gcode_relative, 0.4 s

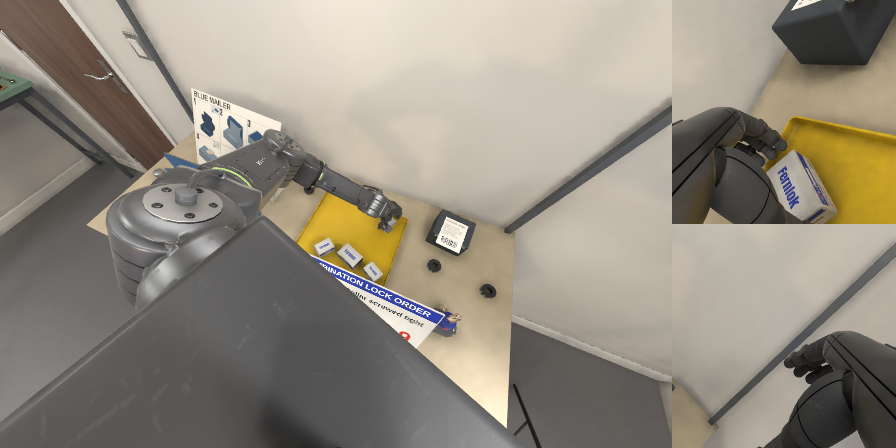R 521 -281 1305, 29 18 -94, 81 47 34, 81, tips 13 -10 103, 18 89 104, 3 90 105, -11 90 102, -24 88 86. L 540 178 896, 0 0 -100, -97 25 0, 70, tips 12 2 105, 17 -81 106, 4 -81 106, -10 -81 102, -23 -79 90. Base. Head 42 60. Camera 104 44 1599, 37 33 -87, 67 -75 0

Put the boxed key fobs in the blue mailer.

T1 G91 G1 X0.2 Y-0.4 Z-0.2
T2 G91 G1 X-0.2 Y1.0 Z-4.3 A0.0 B0.0 C0.0 S70.8
